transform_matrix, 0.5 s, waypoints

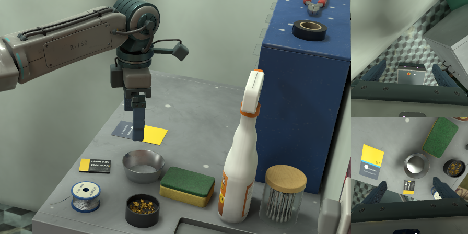R 470 -534 915, 2 -2 -100, -32 -95 2, 110. L 704 77 983, 0 0 -100, 0 -100 0, 110. Camera -6 -1418 1484, 48 73 -48, 86 -50 8
right matrix: 0.948 -0.318 0.023 0.470 -0.318 -0.948 -0.024 -0.534 0.029 0.015 -0.999 0.915; gripper: 0.110
left matrix: 1.000 0.001 -0.002 0.704 0.001 -1.000 0.002 0.077 -0.002 -0.002 -1.000 0.983; gripper: 0.110

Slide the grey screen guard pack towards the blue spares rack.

right matrix: 0.938 -0.348 0.003 0.502 -0.348 -0.938 0.003 -0.477 0.002 -0.004 -1.000 0.916
left matrix: 1.000 0.000 -0.001 0.704 0.000 -1.000 0.002 0.077 -0.001 -0.002 -1.000 0.983
